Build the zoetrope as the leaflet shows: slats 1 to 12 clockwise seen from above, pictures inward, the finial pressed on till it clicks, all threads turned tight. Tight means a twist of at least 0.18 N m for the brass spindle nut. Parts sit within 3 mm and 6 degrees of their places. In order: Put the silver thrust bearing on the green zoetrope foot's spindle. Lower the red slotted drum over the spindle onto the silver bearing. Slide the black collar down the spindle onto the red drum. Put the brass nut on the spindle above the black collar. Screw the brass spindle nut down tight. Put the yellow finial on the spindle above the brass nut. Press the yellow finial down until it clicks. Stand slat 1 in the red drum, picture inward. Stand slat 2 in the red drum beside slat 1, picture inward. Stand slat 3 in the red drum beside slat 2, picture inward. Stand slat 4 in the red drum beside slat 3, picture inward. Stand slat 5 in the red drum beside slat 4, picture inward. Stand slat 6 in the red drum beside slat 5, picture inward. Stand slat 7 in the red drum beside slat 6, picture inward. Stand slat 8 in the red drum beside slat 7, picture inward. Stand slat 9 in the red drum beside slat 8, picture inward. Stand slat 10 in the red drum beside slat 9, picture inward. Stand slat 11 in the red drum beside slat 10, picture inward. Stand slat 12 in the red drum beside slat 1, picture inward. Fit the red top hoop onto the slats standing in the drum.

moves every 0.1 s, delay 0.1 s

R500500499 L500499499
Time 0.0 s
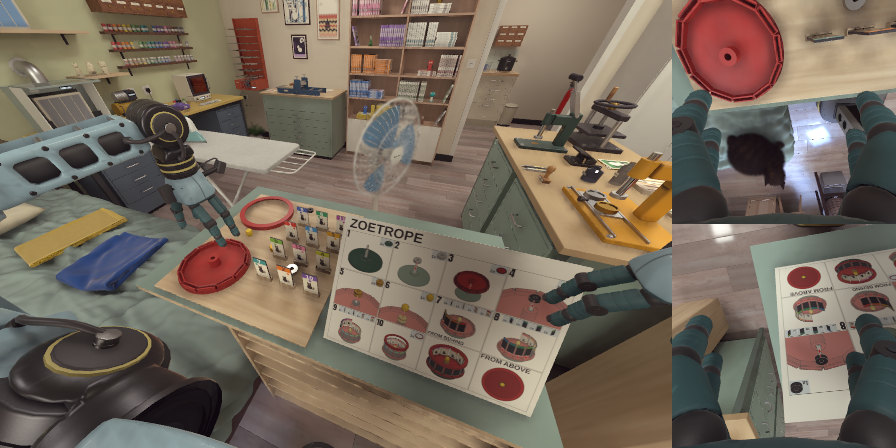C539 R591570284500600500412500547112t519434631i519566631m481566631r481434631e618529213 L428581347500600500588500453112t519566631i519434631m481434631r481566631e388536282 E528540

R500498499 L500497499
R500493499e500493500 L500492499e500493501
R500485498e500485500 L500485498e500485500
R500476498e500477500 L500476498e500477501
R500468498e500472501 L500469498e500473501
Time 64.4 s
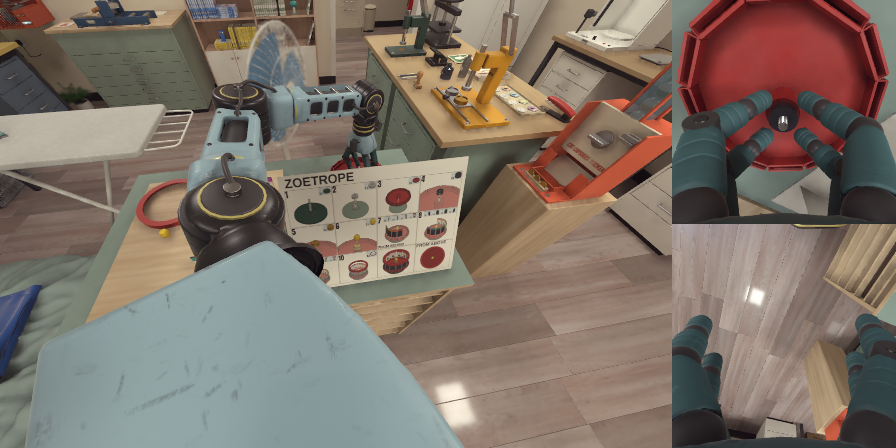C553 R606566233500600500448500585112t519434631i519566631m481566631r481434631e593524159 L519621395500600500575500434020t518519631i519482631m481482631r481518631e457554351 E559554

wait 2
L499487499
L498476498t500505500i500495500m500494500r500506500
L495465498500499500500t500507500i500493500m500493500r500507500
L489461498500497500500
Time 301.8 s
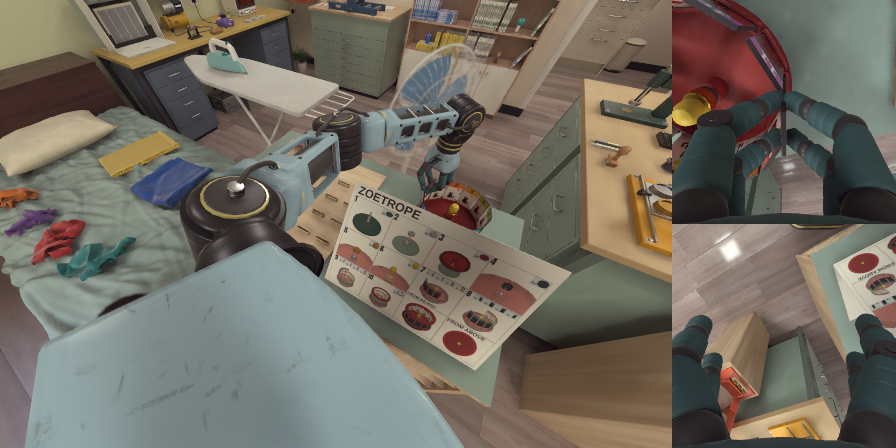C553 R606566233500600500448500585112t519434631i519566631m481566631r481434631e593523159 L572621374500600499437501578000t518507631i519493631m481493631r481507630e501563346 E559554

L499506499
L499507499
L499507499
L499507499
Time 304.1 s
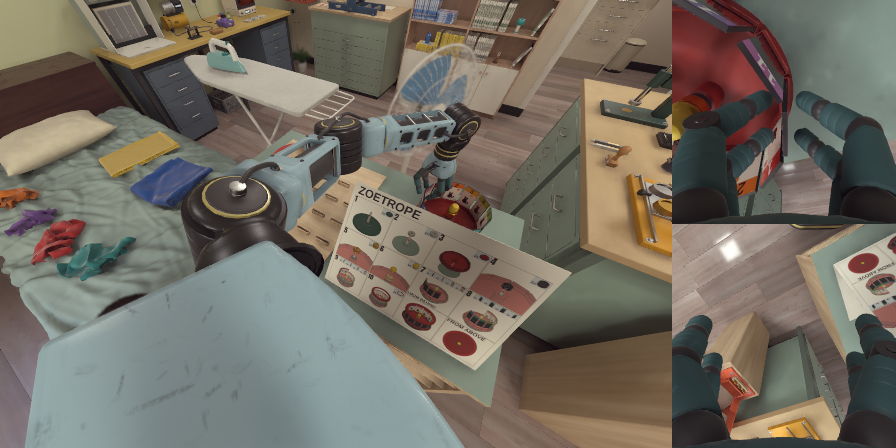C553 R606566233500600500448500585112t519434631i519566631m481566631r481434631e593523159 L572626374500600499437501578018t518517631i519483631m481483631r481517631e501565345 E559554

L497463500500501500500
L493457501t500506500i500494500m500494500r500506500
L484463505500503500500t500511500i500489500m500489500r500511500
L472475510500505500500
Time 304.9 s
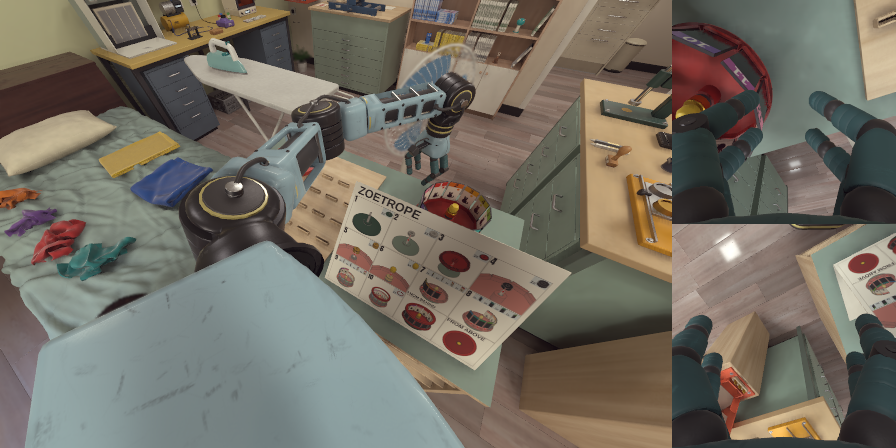C553 R606566233500600500448500585112t519434631i519566631m481566631r481434631e593523159 L561611378501600500444501583039t518528631i519472631m481473631r481528631e489560350 E559554

L428512527500514501500
L428512527500514501500
L428512527500514501500
L429512527500515501500
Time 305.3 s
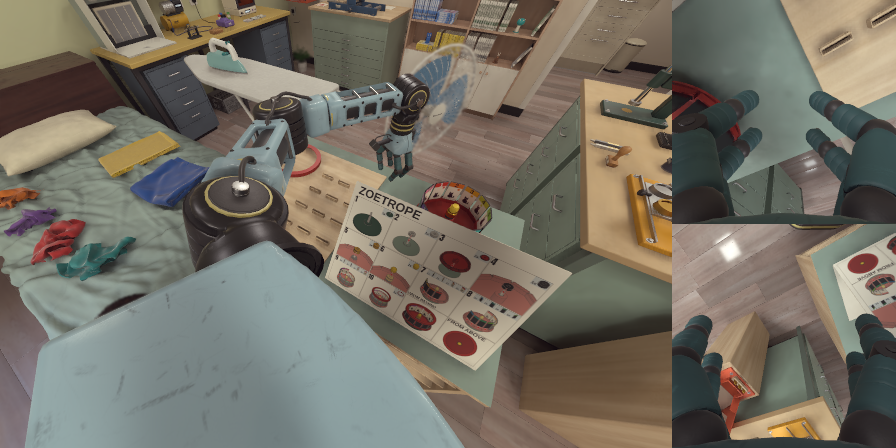C553 R606566233500600500448500585112t519434631i519566631m481566631r481434631e593523158 L540615387501600500457501590040t518528631i519472631m481472631r481528631e471560352 E559554

L429512527500515501500
L429512527500515500500
L428512527500514500500
L428512527500514500500
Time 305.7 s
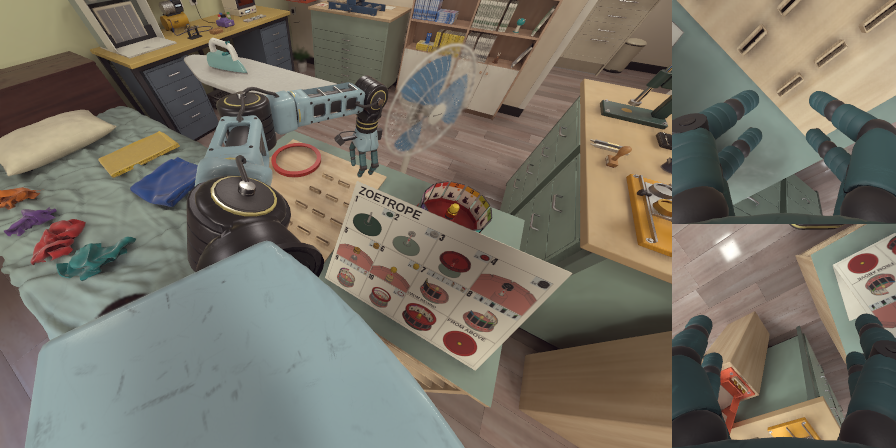C553 R606566233500600500448500585112t519434631i519566631m481566631r481434631e593523159 L519619396500600499472501596040t518528631i519472631m481472631r481528631e457557351 E559554

L428512526500514501500
L429512526501514501500
L430511526501514500500
L433511525501514500500
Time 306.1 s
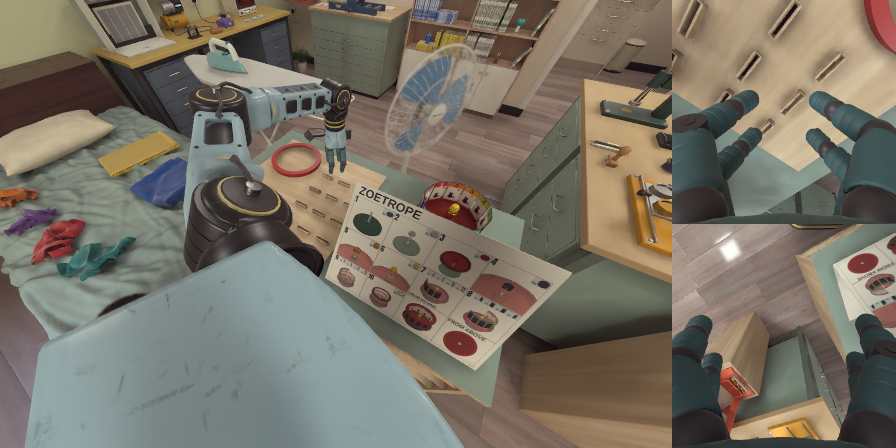C553 R606566233500600500448500585112t519434631i519566631m481566631r481434631e593523159 L494624405500600499488501599040t518528631i519472631m481472631r481528631e446553347 E559554

L443509521501512500500
L457506516501509501500
L473503510
L486501504
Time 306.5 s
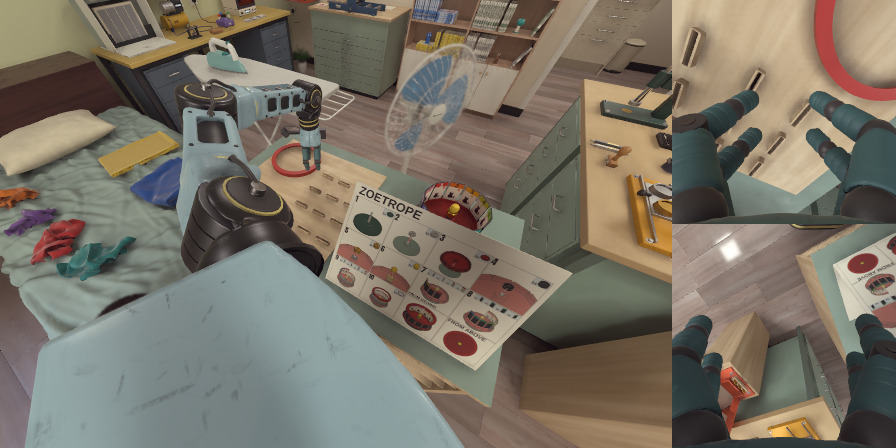C553 R606566233500600500448500585112t519434631i519566631m481566631r481434631e593523159 L479627412501600499500501600040t518528631i519472631m481472631r481528631e444552346 E559554

hold
hold
hold
hold
hold
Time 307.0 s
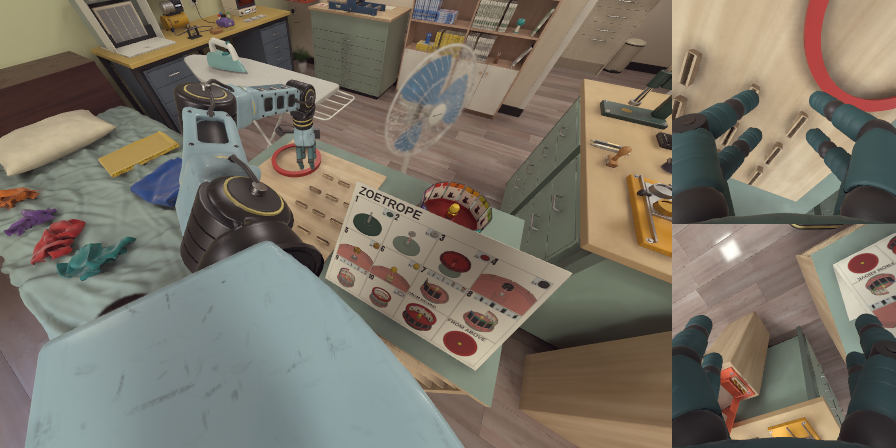C553 R606566233500600500448500585112t519434631i519566631m481566631r481434631e593523159 L475627413500600500502500600040t518528631i519472631m481472631r481528631e444552346 E559554

hold
L501499498
hold
hold
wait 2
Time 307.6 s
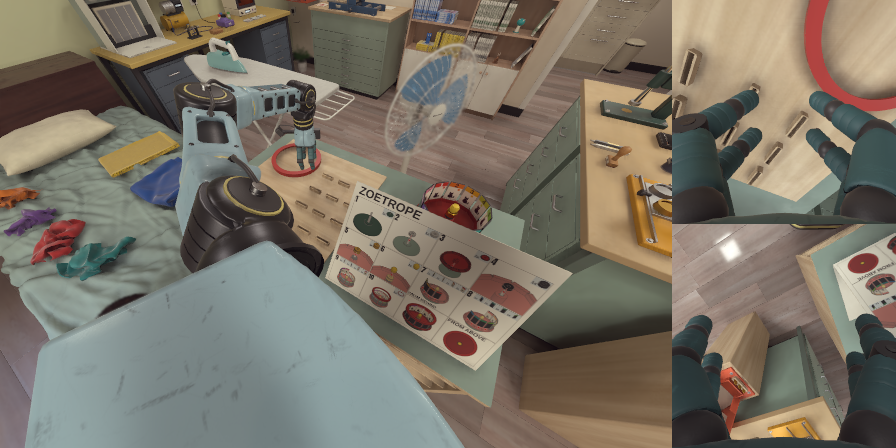C553 R606566233500600500448500585112t519434631i519566631m481566631r481434631e593523159 L476628413500600500502500600040t518528631i519472631m481472631r481528631e444552346 E559554

B498504500
B493515500
B488527500
B485534500
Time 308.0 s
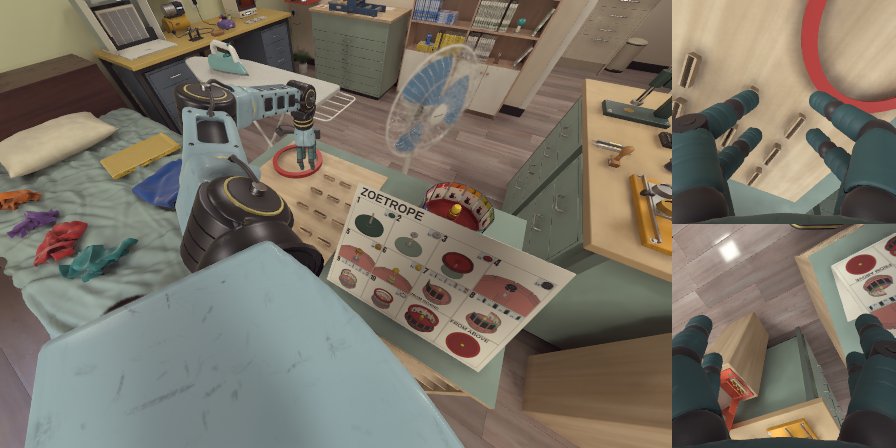C553 R606567234499600500448499585112t519434631i519566631m481566631r481434631e593523159 L475627413499600500502500600040t518528631i519472631m481472631r481528631e443552347 E559554

B485531500
B490520500
hold
hold
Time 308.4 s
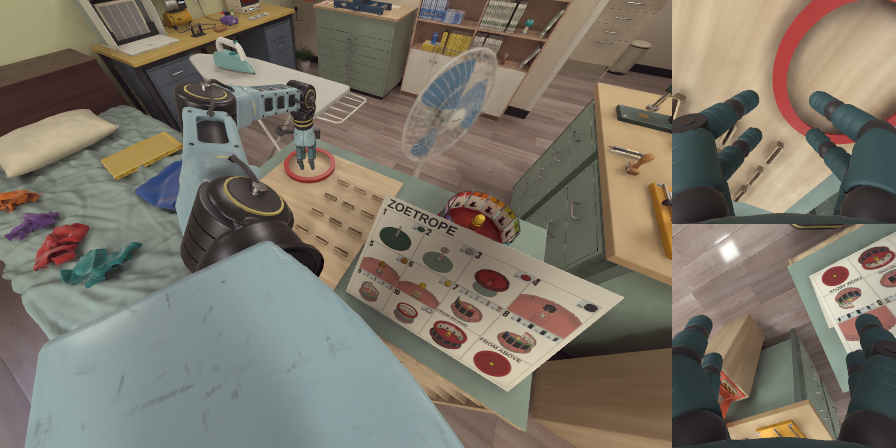C554 R607565232501600499448501585112t519434631i519566631m481566631r481434631e596523156 L477628412500600499502501600040t518528631i519472631m481472631r481528631e447551344 E559554

L506495495
hold
hold
hold
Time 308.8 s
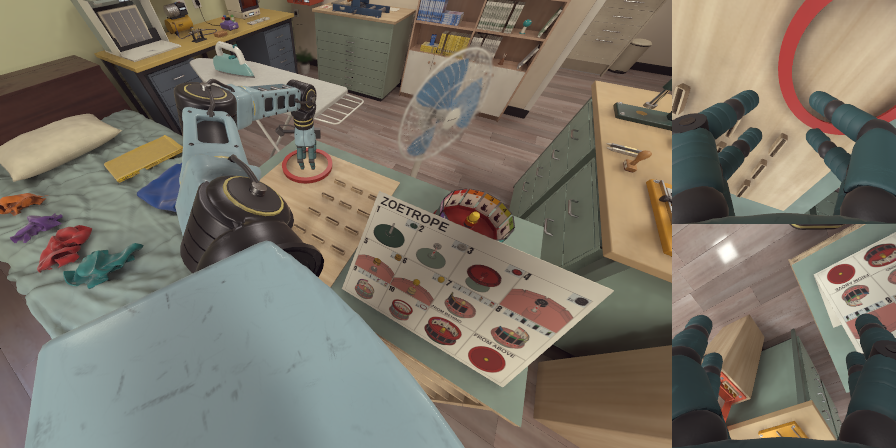C553 R606567233500600500448500585112t519434631i519566631m481566631r481434631e592523159 L475627413499600500502500600040t518528631i519472631m481472631r481528631e443552347 E559554

hold
hold
hold
hold
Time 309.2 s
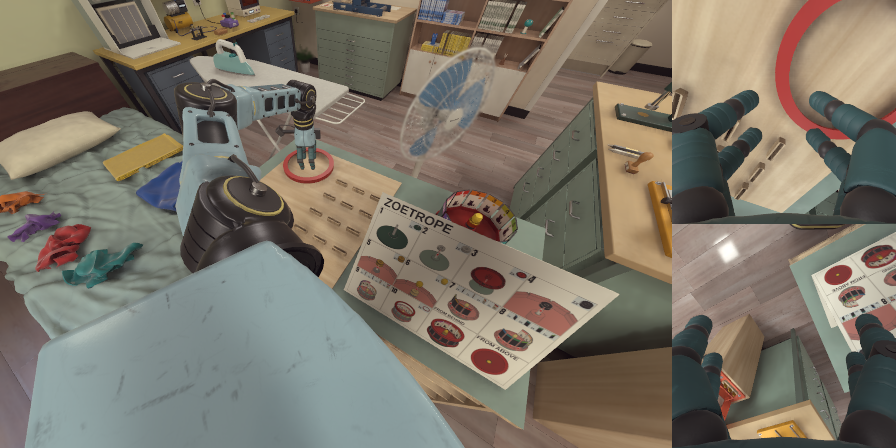C553 R607566233500600500448500585112t519434631i519566631m481566631r481434631e594523158 L476628413500600500502500600040t518528631i519472631m481472631r481528631e444552346 E559554

hold
L498501499
L497507499
L494515499
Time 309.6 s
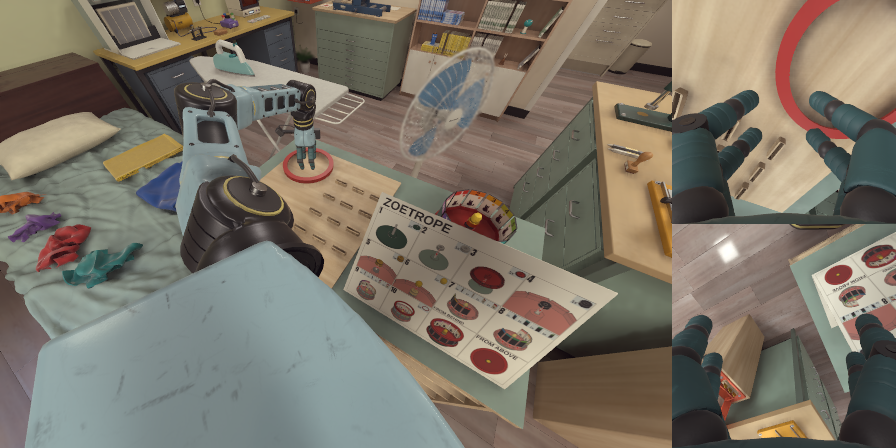C553 R606566233500600500448500585112t519434631i519566631m481566631r481434631e593523158 L476628413500600500502500600040t518528631i519472631m481472631r481528631e444552346 E559554

L490528499
L487538500
L488543500
L491542500
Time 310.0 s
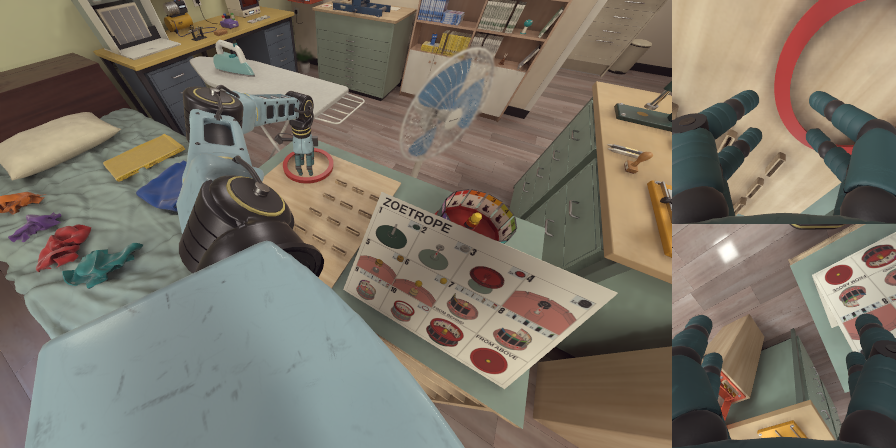C553 R606566233500600500448500585112t519434631i519566631m481566631r481434631e593523159 L473636413500600499502501600040t518528631i519472631m481472631r481528631e445554347 E559554

L494534500
R500500498 L497524499
L499514498
hold
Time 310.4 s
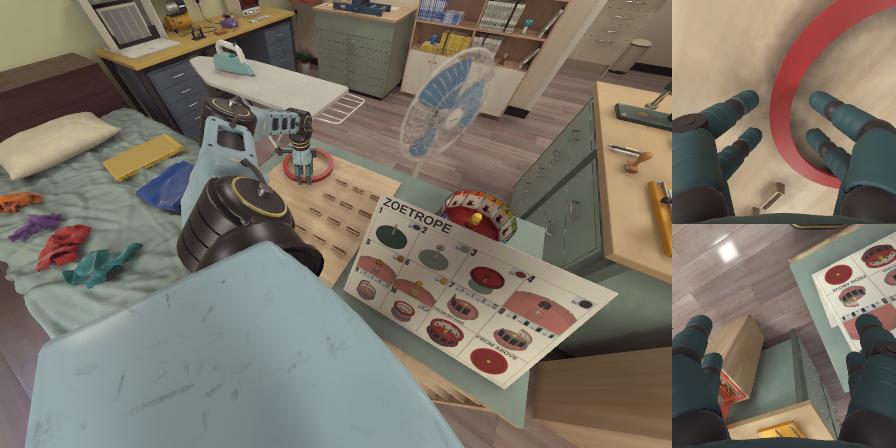C553 R606566233500600500448500585112t519434631i519566631m481566631r481434631e593523158 L471647413500600499502501600040t518528631i519472631m481472631r481528631e449559348 E559554

hold
hold
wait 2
L500500499
L500501499500500499500
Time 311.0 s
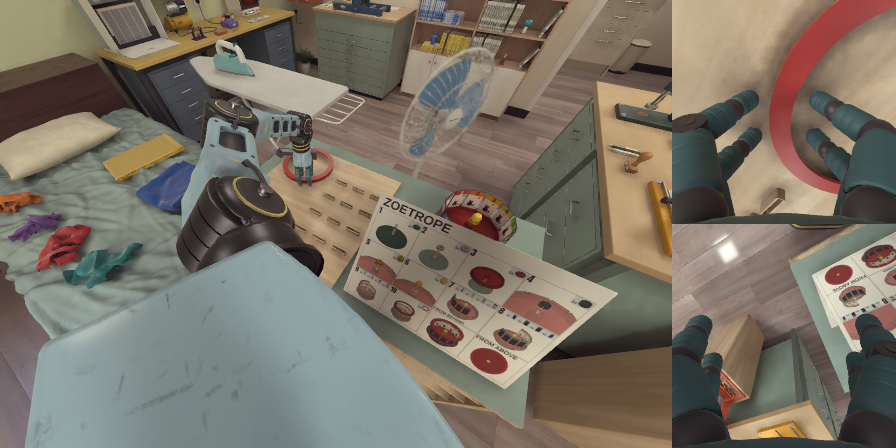C553 R606566233500600500448500585112t519434631i519566631m481566631r481434631e593523159 L471648413500600500502500600040t518528631i519472631m481472631r481528631e449560348 E559554

L500503499
L500503499
L500504499
L500499499
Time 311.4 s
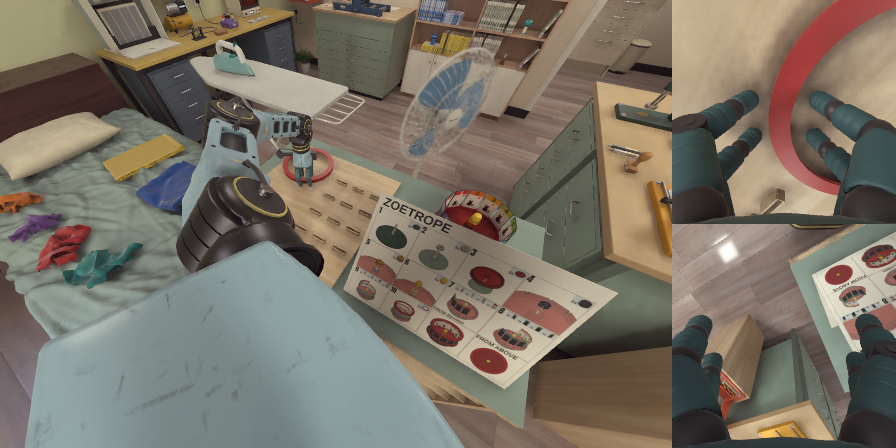C553 R606566233500600500448500585112t519434631i519566631m481566631r481434631e593523159 L471649414500600500501500600040t518528631i519472631m481472631r481528631e450560348 E559554

hold
hold
hold
hold
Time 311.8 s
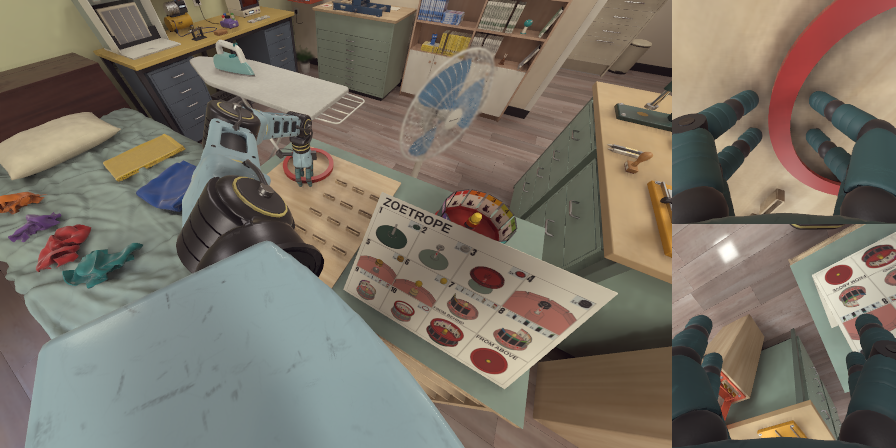C553 R606566233500600500448500585112t519434631i519566631m481566631r481434631e593523159 L471649414500600500502500600040t518528631i519472631m481472631r481528631e450560348 E559554

hold
L500497498t500495500i500505500m500505500r500496500
L499495498
L499494498i500505500m500505500r500496500
Lt500496500i500505500m500505500r500496500
Lt500496500i500505500m500505500r500496500
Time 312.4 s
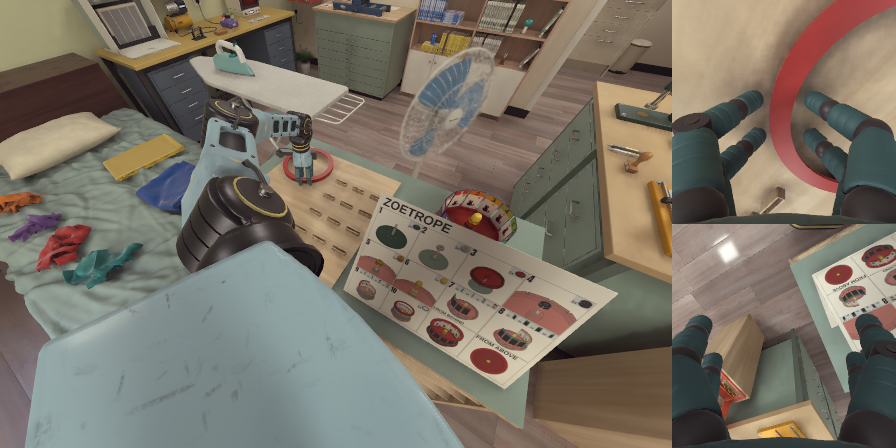C553 R606566233500600500448500585112t519434631i519566631m481566631r481434631e593523159 L471648413500600500502500600031t518523631i519476631m481477631r481525631e449560348 E559554

Lt500496500i500505500m500505500r500496500
L500499499t500496500i500505500m500505500r500496500
Lt500496500i500505500m500505500r500496500
Lt500496500i500505500m500505500r500496500
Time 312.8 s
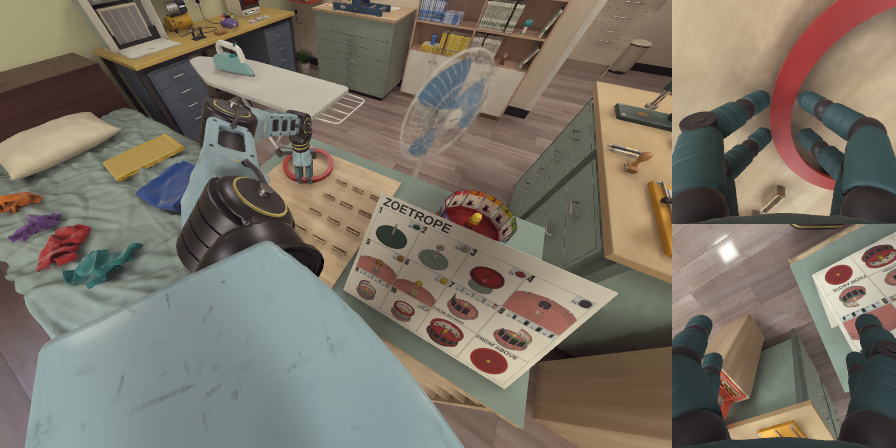C553 R606566233500600500448500585112t519434631i519566631m481566631r481434631e593523159 L471648413500600500502500600021t518519631i519482631m481482631r481520631e449559348 E559554

Lt500496500i500505500m500505500r500496500
Lt500501500i500505500m500500499r500496501
Lt500501500i500500499m500499500r500496501
Lt500495498i500508497m500508497r500494498
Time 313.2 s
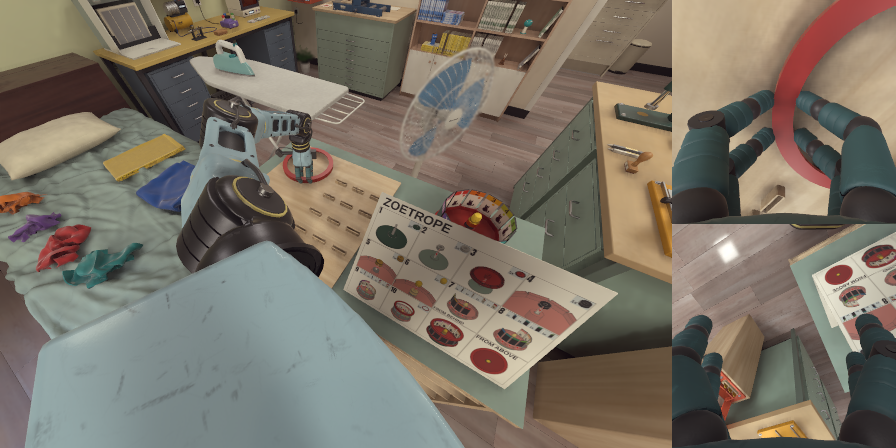C553 R606566233500600500448500585112t519434631i519566631m481566631r481434631e593523159 L471648413500600500502500600015t518517631i519486632m481484631r481516631e449559348 E559554

Lt500483493i500524488m500525489r500479489
Lt500479491i500531483m500532483r500471484
Lt500480491i500530483r500472484
L500498499t500480490i500530482m500530482r500471484
L500492499t500479490i500531481m500531482r500471483
L500484499i500532481m500531481r500470483
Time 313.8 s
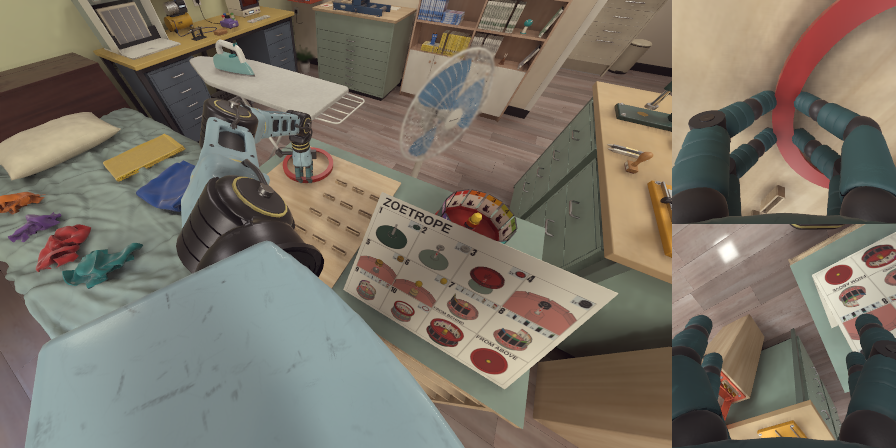C553 R606566233500600500448500585112t519434631i519566631m481566631r481434631e593523158 L471648413500600500502500600011t518515630i519487631m481487631r481514631e449559348 E559554

L500474498i500532480m500532481r500470482
L500468498t501478489i500533479m500533480r500469481
L499469498m500533479r500468481
L499474498t501476488i500535477m500535477r500466479
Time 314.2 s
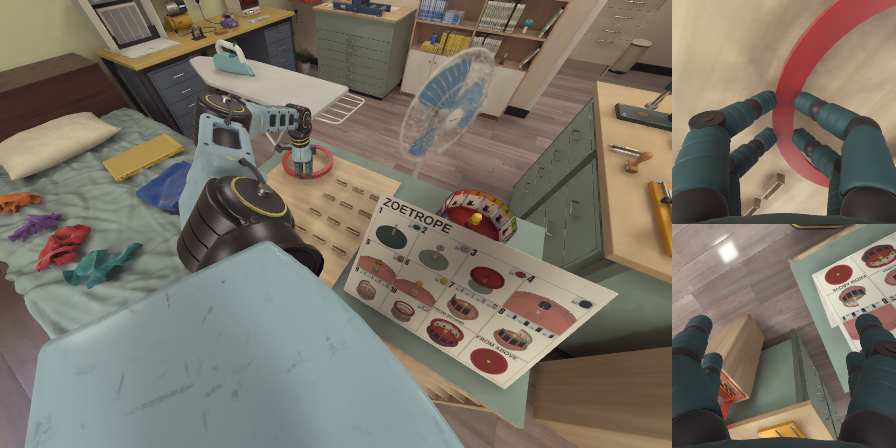C553 R606566233500600500448500585112t519434631i519566631m481566631r481434631e593523158 L472641413500600500502500600011t518515630i519488631m481487631r481514631e446555347 E559554

L500483499t500474486i500538473m500538473r500463475
L500489499
hold
hold
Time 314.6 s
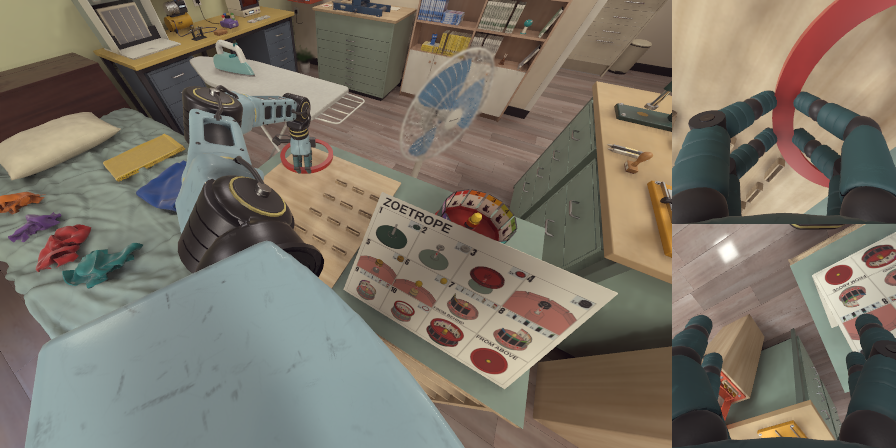C553 R606566233500600500448500585112t519434631i519566631m481566631r481434631e593523159 L472636413500600500502500600010t518514630i519488631m481488631r481514631e445554347 E559554

hold
hold
L508496493501503500500
L518493486501507500500
L532488477501512500500
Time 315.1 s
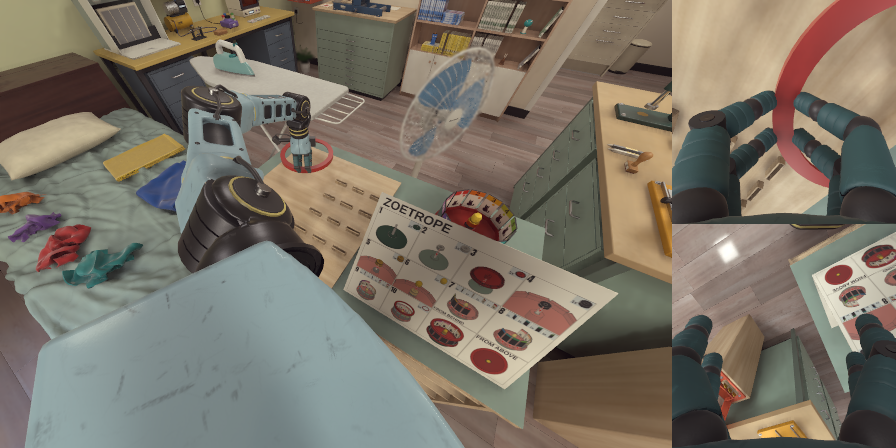C553 R606566233500600500448500585112t519434631i519566631m481566631r481434631e593523158 L472635413500600500502500600010t518514630i519488631m481488631r481514631e444553346 E559554

L543485470501517500500
L550482465500519500500
L553481463500521500500
L555481462500521500500
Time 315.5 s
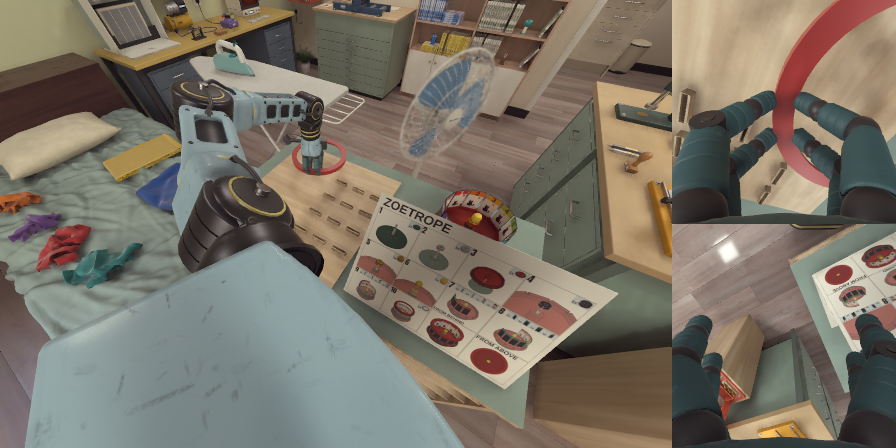C553 R606566233500600500448500585112t519434631i519566631m481566631r481434631e593523159 L483632406500600500517500599010t518514630i519488631m481488631r481514631e442551345 E559554

L555481462500521500500
L556481462500521500500
L555481462500521499500
L555480462500521499500
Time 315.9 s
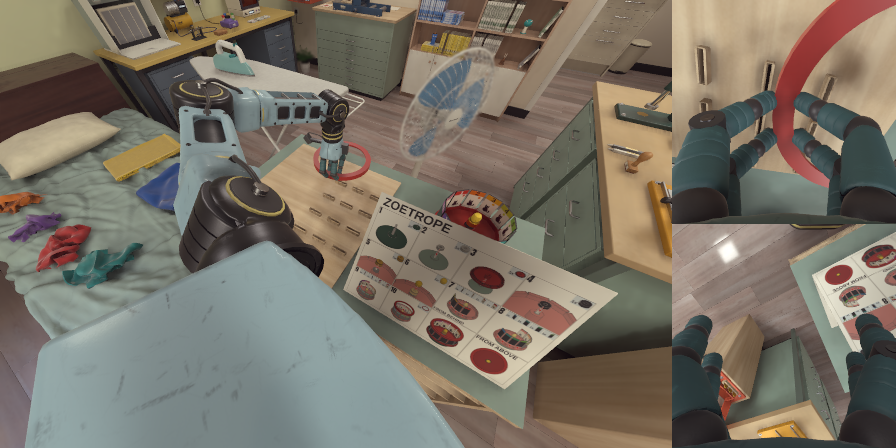C553 R606566233500600500448500585112t519434631i519566631m481566631r481434631e593523159 L500626394499600501538500592010t518514630i519488631m481488631r481514631e443551346 E559554

L555481462500521499500
L555480462500521500500
L555480462500521500500
L555480462500521500500
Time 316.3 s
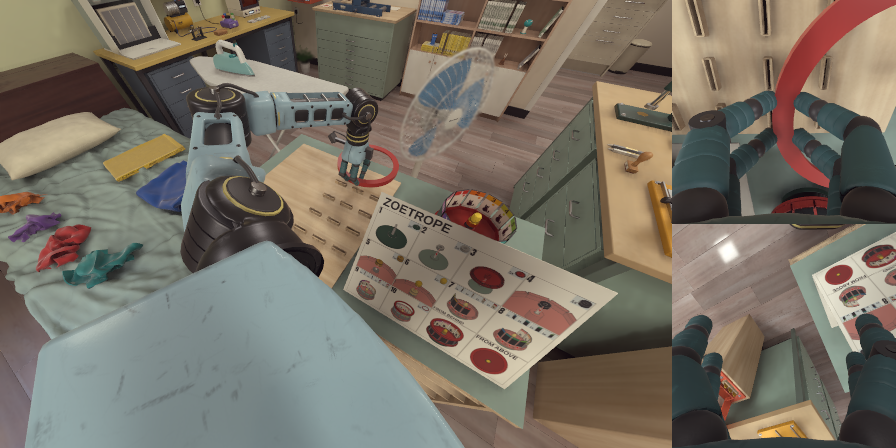C553 R606566233500600500448500585112t519434631i519566631m481566631r481434631e593523159 L517621383500600501558500582010t518514630i519488631m481488631r481514631e449554348 E559554

L555481462500521500500e540513509
L555482462500521499500
L555484462500521499500
L556487461500522499500
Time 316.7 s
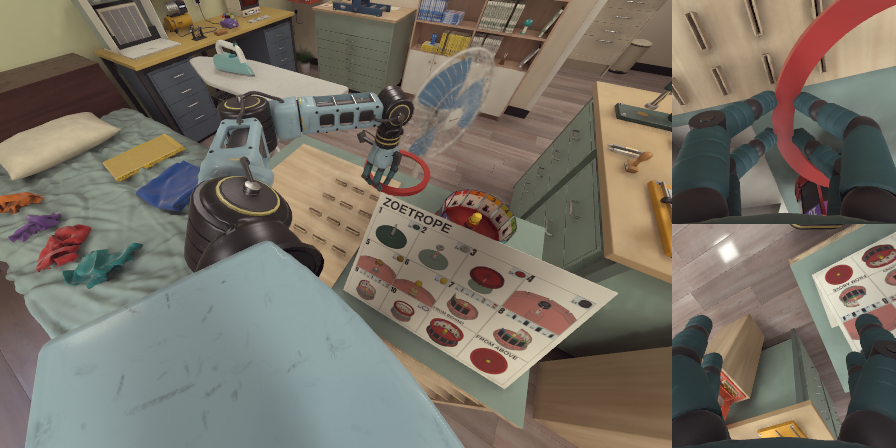C553 R606566233500600500448500585112t519434631i519566631m481566631r481434631e593523159 L534615372499600500575500567010t518514630i519488631m481488631r481514631e460559351 E559554

L556489461500522500500
L556491461500522500500
L556491461500522500500
L556492461500521499500
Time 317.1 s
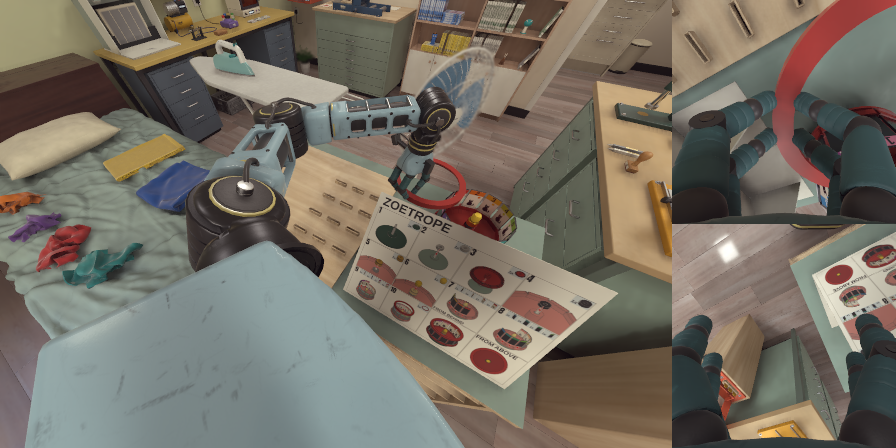C553 R606566233500600500448500585112t519434631i519566631m481566631r481434631e593523159 L553611359499600500589501545010t518514630i519488631m481488631r481514631e480563351 E559554

L555492461500521499500
L550494465500519499500
L543498469501517499500
L531505478501512499500
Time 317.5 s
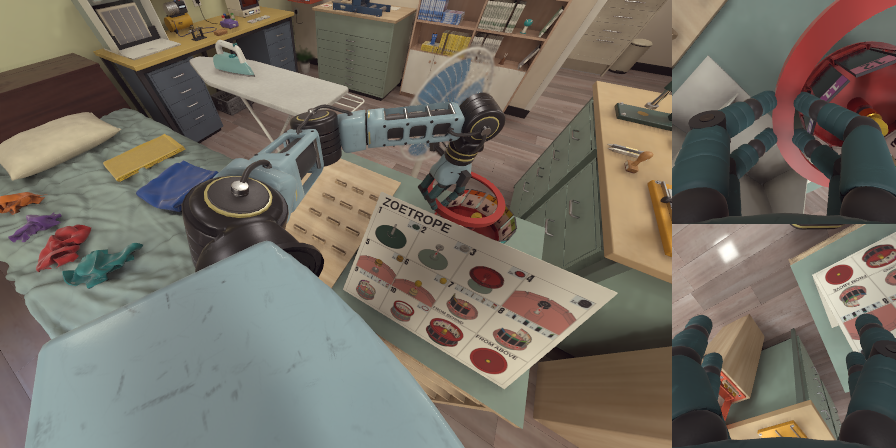C553 R606566233500600500448500585112t519434631i519566631m481566631r481434631e593523159 L568609349499600500596501527010t518514630i519488631m481488631r481514631e492564349 E559554

L519511486
L509512493500504499500t501474486r499464476
hold
hold
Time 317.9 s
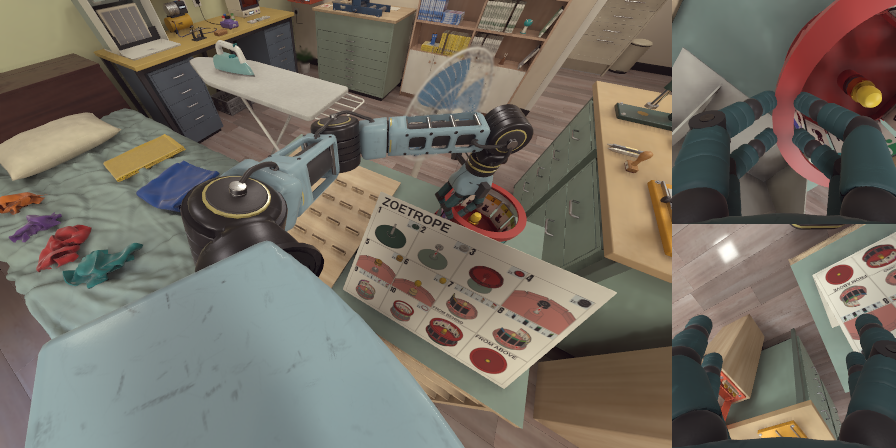C553 R606566233500600500448500585112t519434631i519566631m481566631r481434631e593523159 L576612344499600501599501517010t518514630i519488631m481488631r481514631e500565346 E559554

L499501499
hold
hold
hold
hold
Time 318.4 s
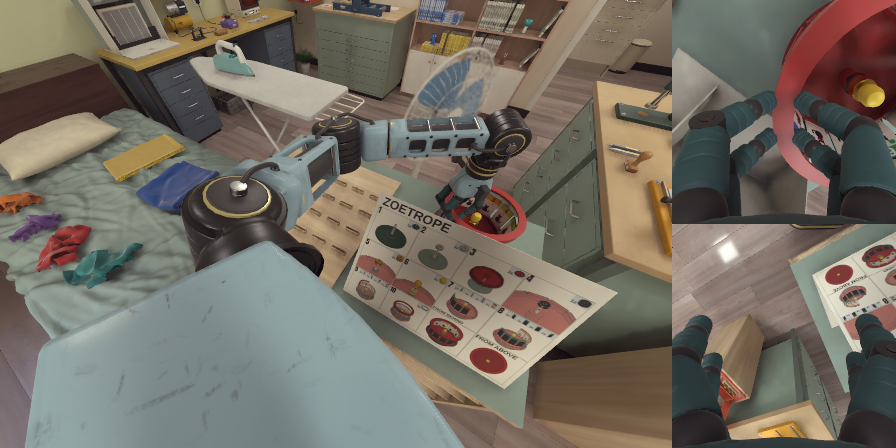C553 R606566233500600500448500585112t519434631i519566631m481566631r481434631e593523159 L576613343500600500599500516010t518514630i519488631m481488630r481514631e500565346 E559554

hold
L498499500
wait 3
L499500500500500499500
L499502501
L500504501500500498500
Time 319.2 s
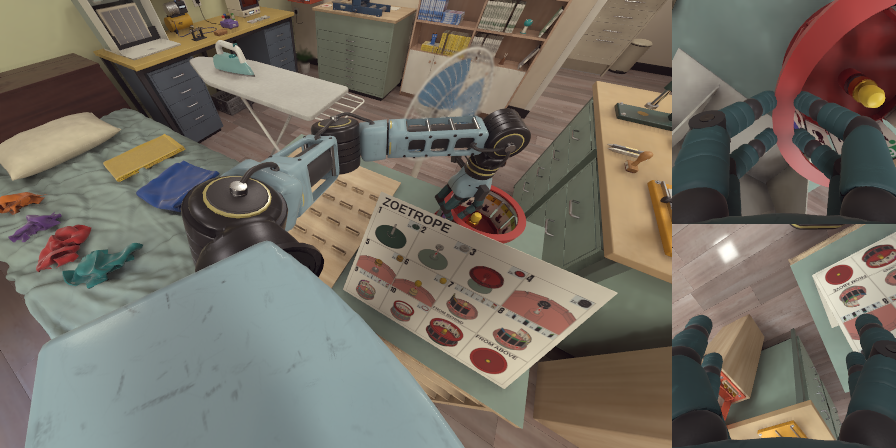C553 R606566233500600500448500585112t519434631i519566631m481566631r481434631e593523159 L576613344500600500599500516010t518514630i519488631m481488630r481514631e500566346 E559554

L501505501500500498500
L502506501499500497500
L501506501
L501506501
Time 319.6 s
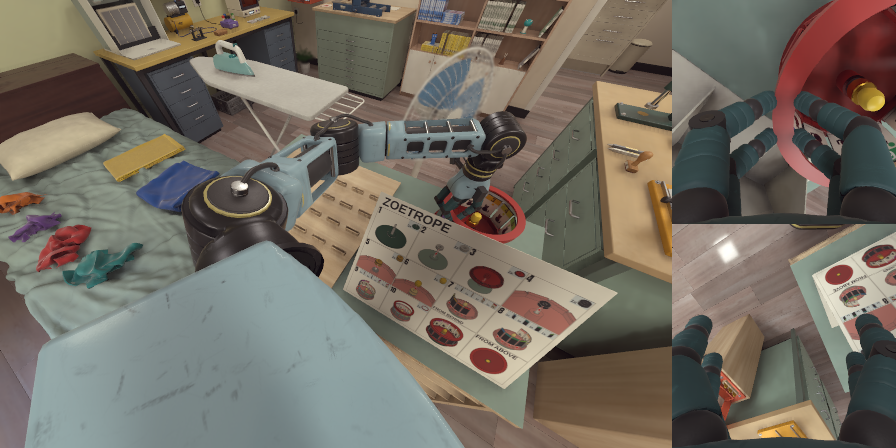C553 R606566233500600500448500585112t519434631i519566631m481566631r481434631e593523159 L577615344502600500599498516010t518514630i519488631m481488630r481514631e499566346 E559554

L500506501
L499506500
L499507499
L499507499
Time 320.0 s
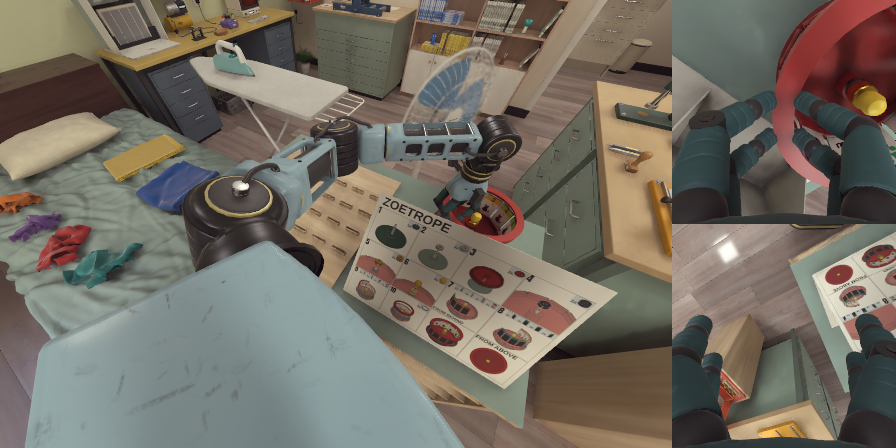C553 R606566233500600500448500585112t519434631i519566631m481566631r481434631e593523159 L577617344502600499599498516010t518514630i519488631m481488630r481514631e499567346 E559554

L499507499
L499507500
L499505500
L499503500
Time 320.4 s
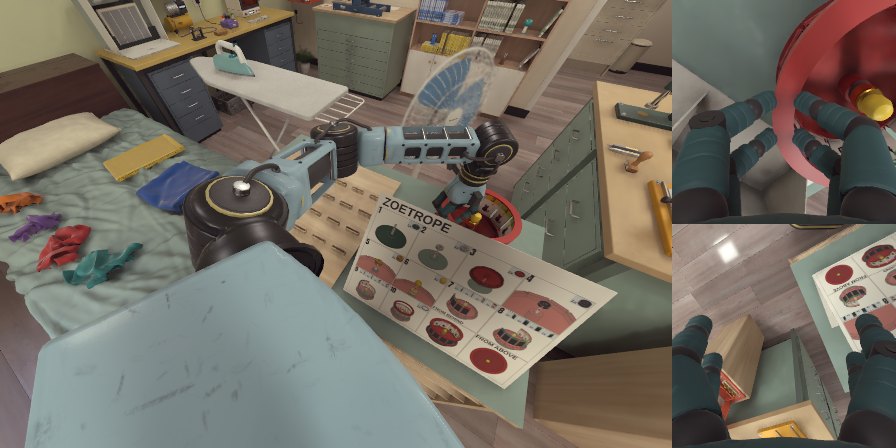C553 R606566233500600500448500585112t519434631i519566631m481566631r481434631e593523159 L577620344502600499599498516010t518514630i519488631m481488630r481514631e499568345 E559554

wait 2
Lt500486494i500522489m500522489r500480491
Lt500501500i500500499m500499500r500499500
Lt500502500i500498500m500498500r500502500
Lt500504500i500496500m500496500r500504500
Lt500510500i500488500m500489500r500510500
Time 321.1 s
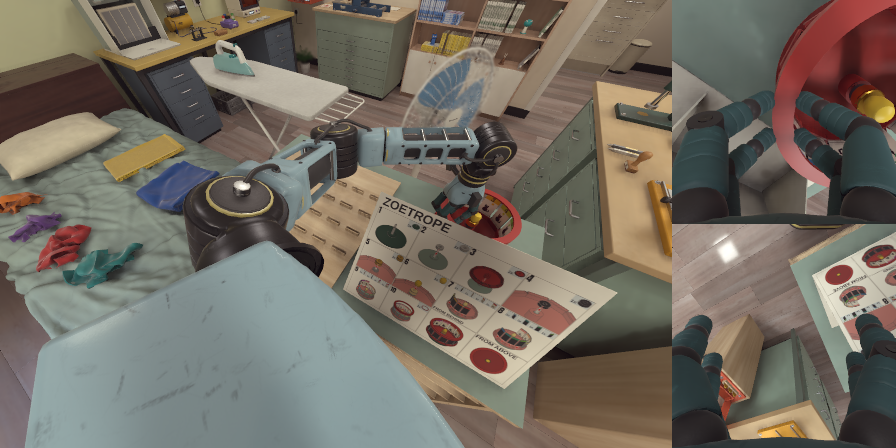C553 R606566233500600500448500585112t519434631i519566631m481566631r481434631e593523159 L577620345503600499599497516015t518516630i519486631m481485631r481516631e499568345 E559554

Lt500511501i500487500m500488500r500511500
Lt500506501i500491500m500491500r500507500
Li500497500m500496500
Lm500499500
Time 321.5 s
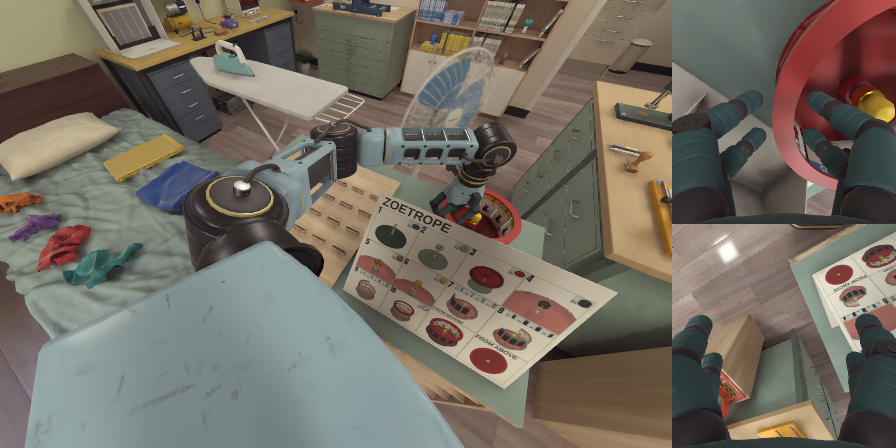C553 R606566233500600500448500585112t519434631i519566631m481566631r481434631e593523159 L577620344503600499599497516036t518527631i519474631m481475631r481526631e499568345 E559554

L499499499
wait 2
L499488499
L498476500t500506500i500494500m500494500r500505500
L495463503t500512500i500488500m500488500r500512500
L489456507
